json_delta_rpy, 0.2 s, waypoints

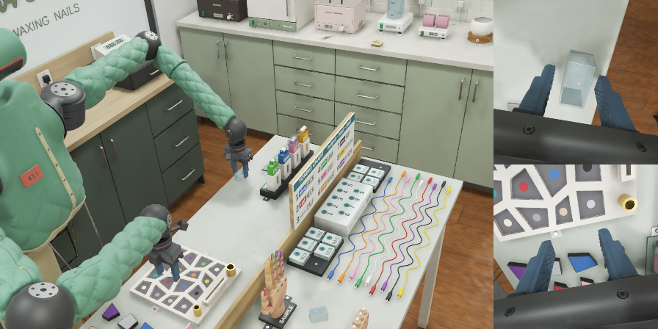R 514 -21 148, 0 0 -100, 98 -21 0, 50. L 489 661 27, 0 -1 -100, -96 30 0, 46. Base. Camera 1163 -902 1246, -31 76 -57, 94 32 -9

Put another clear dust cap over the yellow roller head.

{"right": {"position": {"x": -0.2, "y": -0.2, "z": 0.1}, "rotation": {"roll": 0.0, "pitch": 0.0, "yaw": 0.1}}, "left": {"position": {"x": -0.3, "y": 0.1, "z": -4.0}, "rotation": {"roll": 0.1, "pitch": -0.1, "yaw": 0.0}}}
